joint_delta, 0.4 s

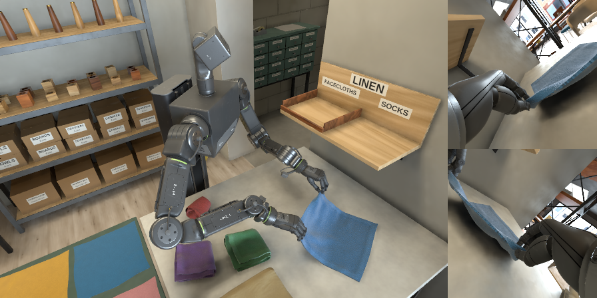R joints 12 59 -45 127 -9 -48 69, 475 -201 91, 43 8 -90, 89 16 43, 2, tips 14 36 102, 18 51 105, 3 50 104, -11 47 102, -24 48 92. L joints 13 17 -42 114 -17 -61 42, 516 39 90, 43 -7 -90, -89 15 -44, 0, tips 11 -33 105, 18 -47 106, 3 -44 106, -11 -38 102, -23 -40 92. Torso joints 715. Base. Camera 547 -826 907, -38 72 -58, 90 42 -8

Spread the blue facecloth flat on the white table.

R496502501510494493501498t500505498i499495499m500499499r500500500 L494504501511498498500500t503484494i499509497m500504498r500500500l500500500 B483509495
